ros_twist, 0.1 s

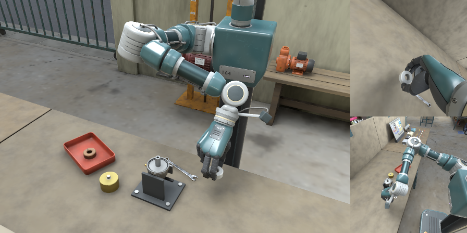R 509 56 84, 0 1 -100, 97 -23 0, 36, tips 15 21 124, 24 71 125, 6 71 125, -10 41 59, -21 40 54. Camera 1126 169 686, -77 -30 -56, -37 93 1

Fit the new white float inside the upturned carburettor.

twist: {linear: {x: 0.063, y: -0.136, z: 0.164}, angular: {x: 0.00, y: -0.01, z: 0.17}}
gripper: {position: 0.021}
thumb: {thumb_x: 0.000, thumb_y: 0.000, thumb_z: 0.000}
index: {index_x: 0.000, index_y: 0.000, index_z: 0.000}
middle: {middle_x: 0.000, middle_y: 0.000, middle_z: 0.000}
ring: {ring_x: 0.000, ring_y: 0.000, ring_z: 0.000}
little: {little_x: -0.002, little_y: 0.003, little_z: -0.011}
